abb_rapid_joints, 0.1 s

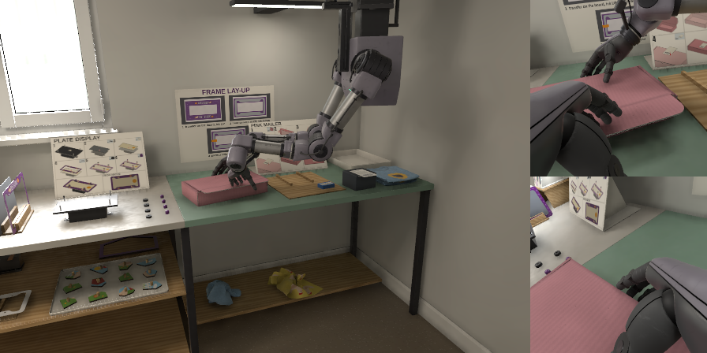R joints 19 -2 74 20 -48 44, 631 -173 75, 23 71 -66, 85 -49 -22, 95, tips 15 -5 124, 26 105 124, 5 104 125, -16 105 122, -39 99 105. L joints 26 -8 72 43 -93 -42, 503 36 94, -39 -33 -86, -52 85 -9, 90, tips 15 6 124, 25 -100 125, 5 -99 125, -16 -100 121, -38 -96 106. Torso joints 589. Base. Camera 419 1666 610, 1 -96 -29, -100 0 -2
T_ROB_R: MoveAbsJ [18.6,-1.7,74.1,19.7,-48.4,43.9], vmax, fine, tool0;
T_ROB_R: g_MoveTo 95.2;
T_ROB_R: Set_thumb [15.0,-5.4,124.0];
T_ROB_R: Set_index [25.9,105.2,124.3];
T_ROB_R: Set_middle [5.0,104.3,125.0];
T_ROB_R: Set_ring [-16.0,104.7,122.1];
T_ROB_R: Set_little [-39.1,99.2,104.7];
T_ROB_L: MoveAbsJ [26.1,-8.2,72.0,43.2,-93.1,-41.7], vmax, fine, tool0;
T_ROB_L: g_MoveTo 90.1;
T_ROB_L: Set_thumb [14.8,5.7,124.3];
T_ROB_L: Set_index [25.3,-99.6,125.4];
T_ROB_L: Set_middle [5.0,-99.1,125.4];
T_ROB_L: Set_ring [-15.5,-99.8,121.5];
T_ROB_L: Set_little [-38.4,-95.8,106.4];
Set_torso [588.8];
Set_base [0.0,0.0,0.0];

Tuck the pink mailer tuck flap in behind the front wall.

T_ROB_R: MoveAbsJ [18.4,-1.9,74.2,19.6,-48.3,43.9], vmax, fine, tool0;
T_ROB_R: g_MoveTo 96.0;
T_ROB_R: Set_thumb [15.0,-10.4,124.0];
T_ROB_R: Set_index [25.9,103.8,124.5];
T_ROB_R: Set_middle [5.0,104.7,124.7];
T_ROB_R: Set_ring [-16.0,103.9,122.0];
T_ROB_R: Set_little [-39.6,99.9,104.3];
T_ROB_L: MoveAbsJ [26.4,-7.1,65.8,45.1,-88.8,-46.4], vmax, fine, tool0;
T_ROB_L: g_MoveTo 90.0;
T_ROB_L: Set_thumb [14.9,5.4,124.3];
T_ROB_L: Set_index [25.3,-98.8,125.4];
T_ROB_L: Set_middle [5.0,-99.6,125.2];
T_ROB_L: Set_ring [-15.2,-99.8,121.5];
T_ROB_L: Set_little [-38.4,-96.8,105.9];
Set_base [0.1,0.1,0.0];
